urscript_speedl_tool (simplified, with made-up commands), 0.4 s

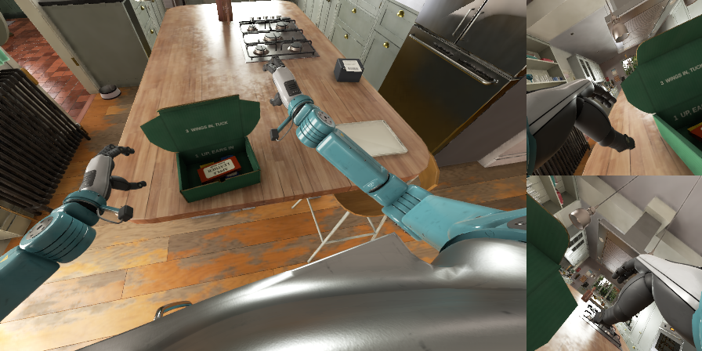R 21 305 540, -34 50 80, -19 -87 46, 75, tips 15 2 125, 21 92 126, 4 92 125. L -344 404 308, 13 73 67, 35 59 -72, 76, tips 15 -1 124, 21 -92 125, 5 -92 125. Base. Head -18 55. Camera 1475, 0 82 57, 100 0 0

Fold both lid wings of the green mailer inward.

right: speedl(in_tool([0.035, -0.011, 0.079, -0.12, -0.09, 0.06]), a=5)
right: rq_move(54)
right: set_thumb([0.000, 0.000, 0.000])
right: set_index([0.000, 0.000, 0.000])
right: set_middle([0.000, 0.000, 0.000])
left: speedl(in_tool([0.019, -0.178, 0.033, 0.52, -0.36, 0.24]), a=5)
left: rq_move(53)
left: set_thumb([0.000, 0.000, 0.000])
left: set_index([0.000, 0.000, 0.000])
left: set_middle([0.000, 0.000, 0.000])
set_base([0.000, 0.000, 0.000])
set_head([0.00, 0.00])
